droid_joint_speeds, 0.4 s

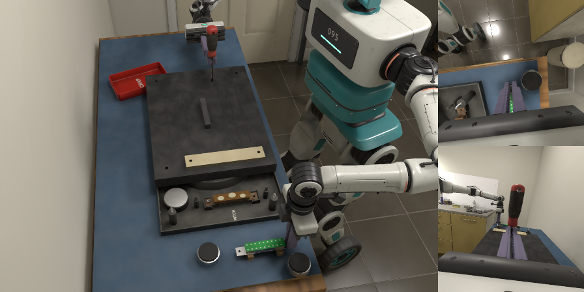R joints 101 82 -118 109 7 48 -110, 447 -183 225, 27 96 -6, 96 -27 0, 5. L joints 91 62 -96 90 -89 85 -168, 485 387 45, 0 0 -100, 27 96 0, 8. Torso joints 363. Base. Camera 901 807 1020, -30 -61 -74, -90 43 1

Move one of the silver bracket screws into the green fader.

[0.00, 0.00, 0.00, 0.00, 0.00, 0.00, 0.00, 1.00, 0.00, 0.00, 0.00, 0.00, 0.00, 0.00, 0.00, 0.85, 0.000, 0.000, 0.000, 0.000]
